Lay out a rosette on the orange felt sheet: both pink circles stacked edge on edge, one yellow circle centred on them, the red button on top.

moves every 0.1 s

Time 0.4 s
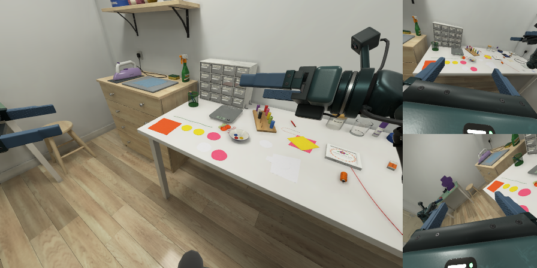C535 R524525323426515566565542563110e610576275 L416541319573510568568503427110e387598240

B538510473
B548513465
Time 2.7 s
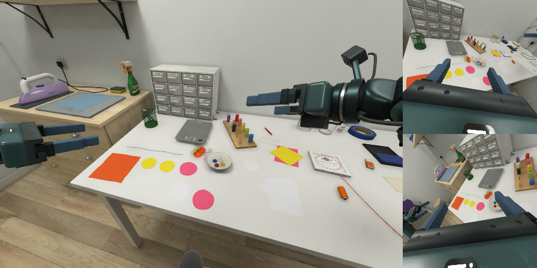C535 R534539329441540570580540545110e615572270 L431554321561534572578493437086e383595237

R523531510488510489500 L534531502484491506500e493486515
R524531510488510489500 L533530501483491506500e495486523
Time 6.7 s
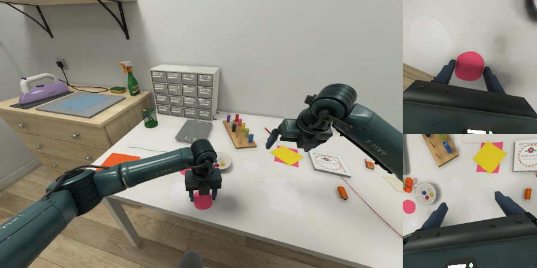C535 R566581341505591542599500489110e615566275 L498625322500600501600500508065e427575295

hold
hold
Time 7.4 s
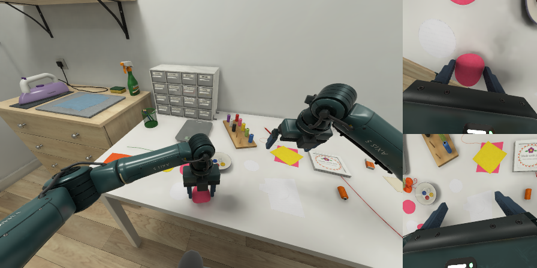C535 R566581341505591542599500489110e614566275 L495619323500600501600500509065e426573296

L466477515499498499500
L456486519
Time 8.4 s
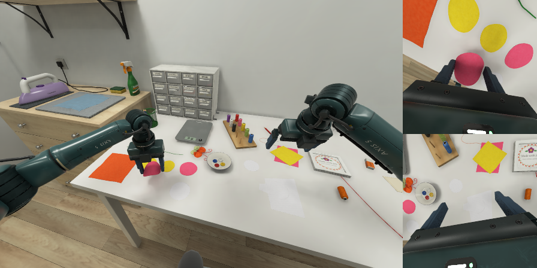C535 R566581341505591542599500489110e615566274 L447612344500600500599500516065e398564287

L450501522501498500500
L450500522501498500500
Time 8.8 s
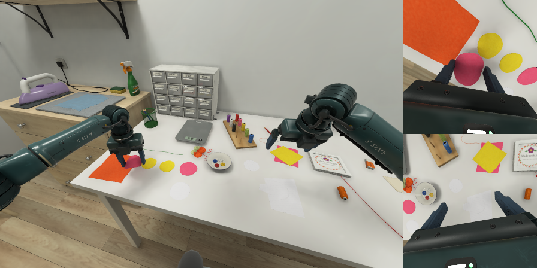C535 R566581341505591542599500489110e615566275 L426612353500600500598500519065e393562285

L460500518
L468501514501498501500
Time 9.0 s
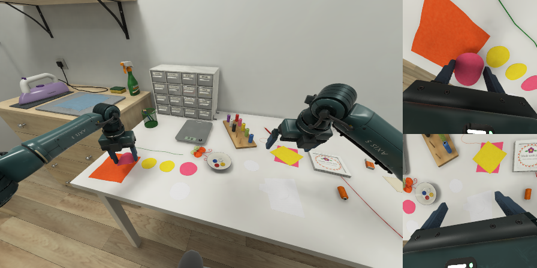C535 R566581341505591542599500489110e615566274 L419612356501600500598499520065e393560285

L482505508
L494508503
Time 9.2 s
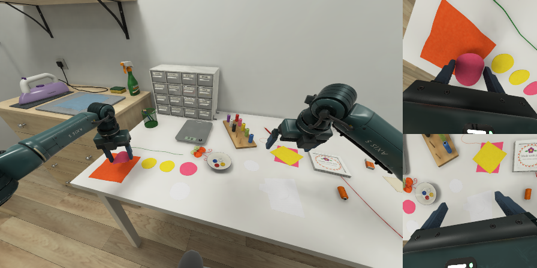C535 R566581341505591542599500489110e615566274 L413612358500600500598500521065e394560286

hold
L501503500
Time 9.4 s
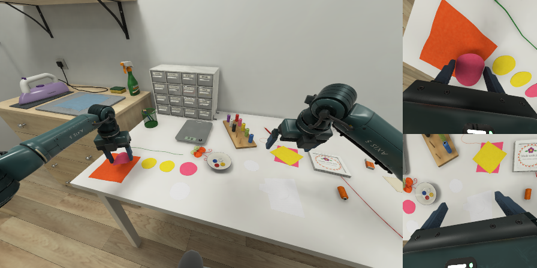C535 R566581341505591542599500489110e615566274 L412614359500600500598500521065e394561286

hold
hold
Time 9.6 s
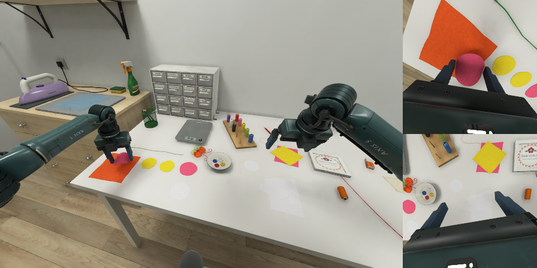C535 R566581341505591542599500489110e615566275 L412615359500600500598500521065e394561286

L489504502
L479509504
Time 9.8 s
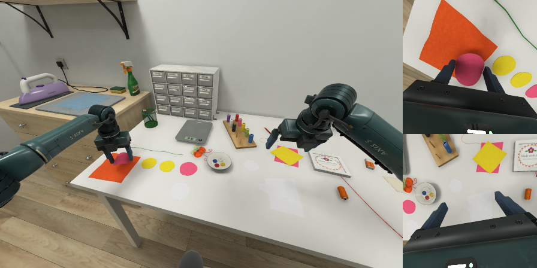C535 R566581341505591542599500489110e614566275 L411615359500600500598500521065e394561286

L475513505
L479515505
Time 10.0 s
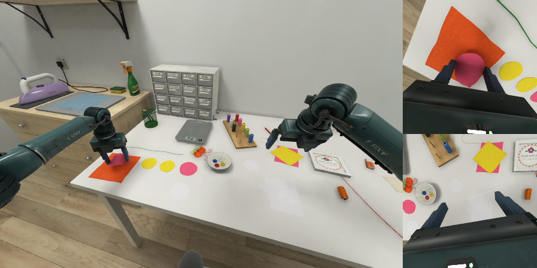C535 R566581341505591542599500489110e615566275 L406618360500600500598500521065e394561286

L487515503
L494514501
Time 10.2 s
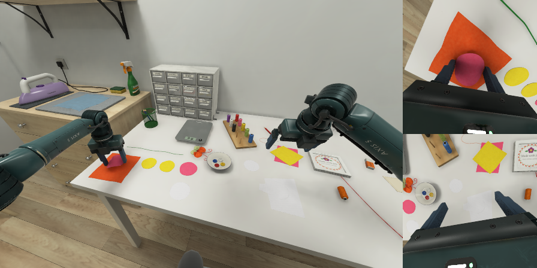C535 R566581341505591542599500489110e615566275 L403621361500600500598500521065e395562286

L499508500
L500503500500500500500
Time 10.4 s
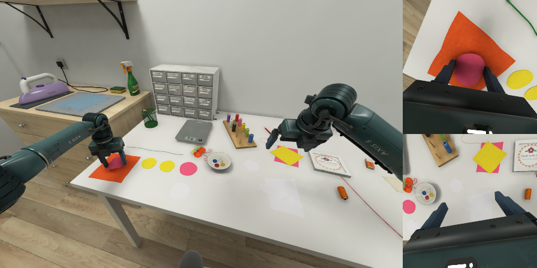C535 R566581341505591542599500489110e615566274 L402623361500600500598500521065e395563286

hold
hold
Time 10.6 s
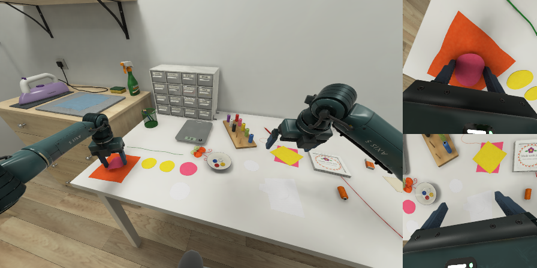C535 R566581341505591542599500489110e615566275 L402623361500600500598500521065e395563286

L500500500500500500521
hold
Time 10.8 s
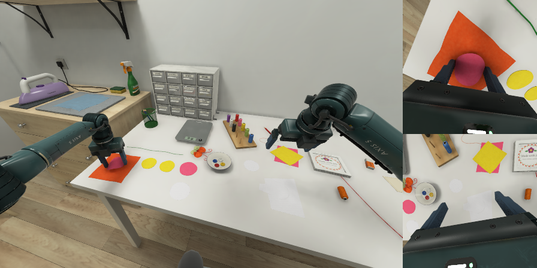C535 R566581341505591542599500489110e615566275 L402623361500600500598500521072e395563286

hold
hold
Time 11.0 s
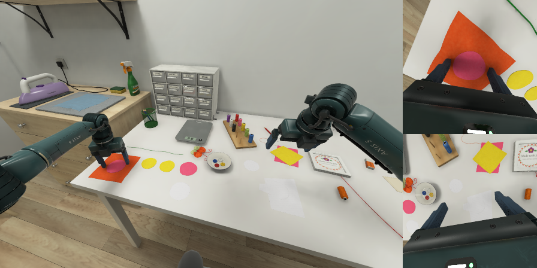C535 R566581341505591542599500489110e615566275 L402623361500600500598500521086e395563286

hold
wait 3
L501498500501500500500
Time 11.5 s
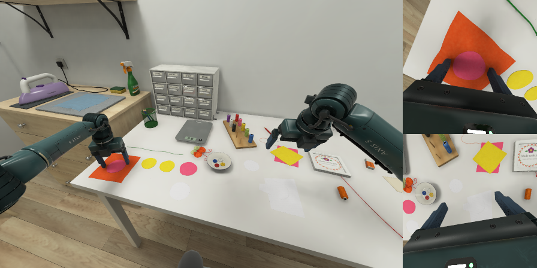C535 R566581341505591542599500489110e615566275 L402623361500600500598500521086e395563286

L505488500507501501500
L512478500514503503500
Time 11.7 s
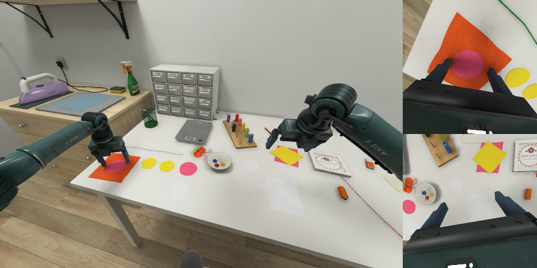C535 R566581341505591542599500489110e615566274 L404620361499600507598500520086e393562284

L527476498517504503500
L542481497517505503500
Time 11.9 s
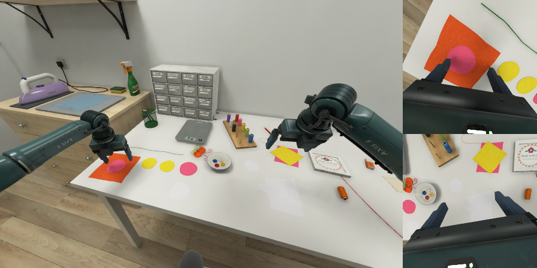C535 R566581341505591542599500489110e615566275 L410615360497598519599500517086e387562280

L552489498515505502500
L556496498512505501500
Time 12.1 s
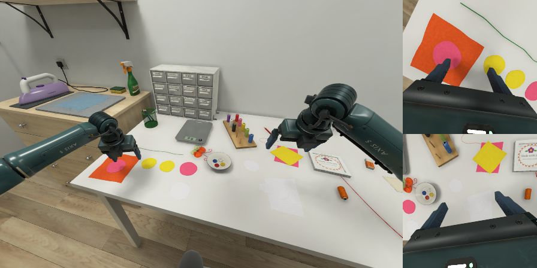C535 R566581341505591542599500489110e615566275 L421613360496595530599500513086e386563278

L559501497508506500500
L559502497505506500500
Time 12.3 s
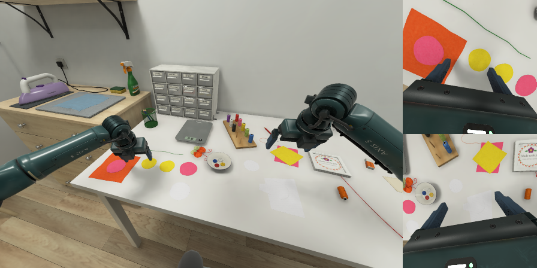C535 R566581341505591542599500489110e615566275 L434613359497594535600500509086e388564280

L559502498502506500500
L558502498499506500500
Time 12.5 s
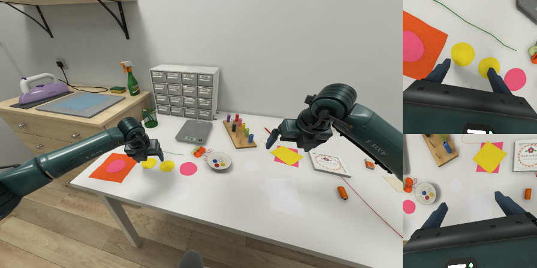C535 R566581341505591542599500489110e615566275 L446614359498593536600500505086e393566284

L558503499495506500500
L558503498491506500500
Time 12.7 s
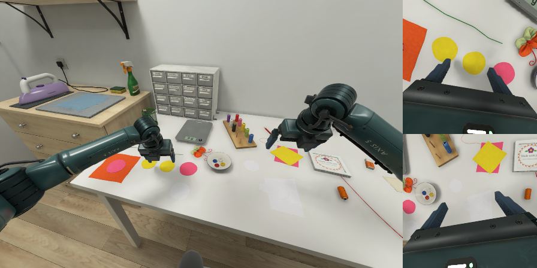C535 R566581341505591542599500489110e615566275 L458615359500595532600500500086e401567289

L557503498488506500500
L555503498486506500500
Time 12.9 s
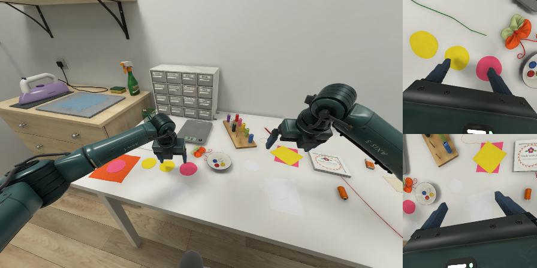C535 R566581341505591542599500489110e614566275 L470615358501597523600500496086e411567294

L547503499485505501500
L538504498484504501500
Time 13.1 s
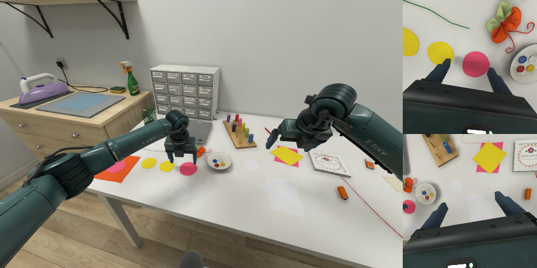C535 R566581341505591542599500489110e614566275 L477616358501599515600500493086e423565298

L521505498489502500500
L507508499
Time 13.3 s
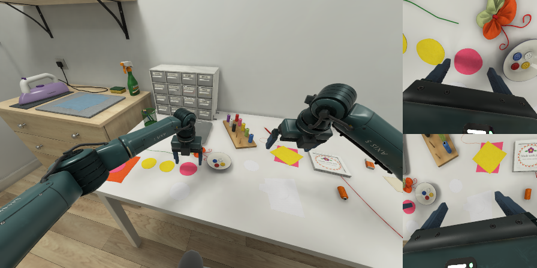C535 R566581341505591542599500489110e614566275 L482617358500600505600500492086e431564300

hold
L500503500
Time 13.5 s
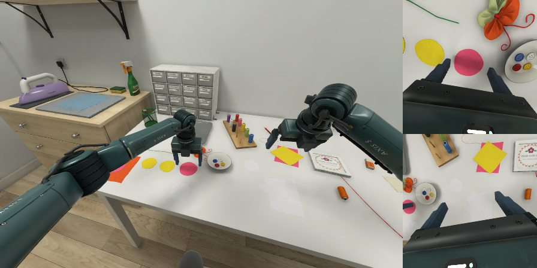C535 R566581341505591542599500489110e615566275 L483618358501600505600500492086e432565300

hold
hold
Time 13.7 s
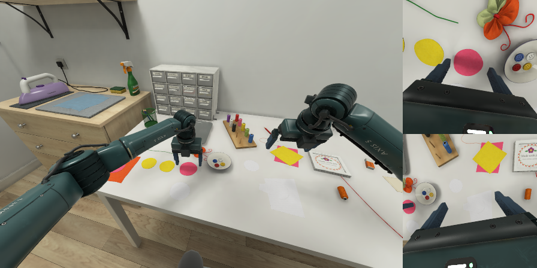C535 R566581341505591542599500489110e614566275 L483618358501600505600500492086e432565300

L498508499
L497516498
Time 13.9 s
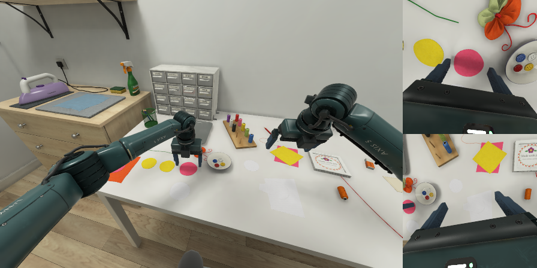C535 R566581341505591542599500489110e614566275 L482620358501600505600500492086e431565299

L497518498
L499514499
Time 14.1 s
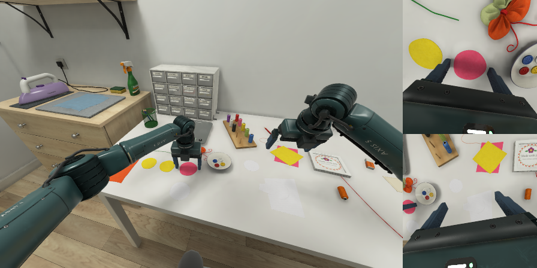C535 R566581341505591542599500489110e615566274 L482624357501600505600500492086e431567299

L500508500
hold
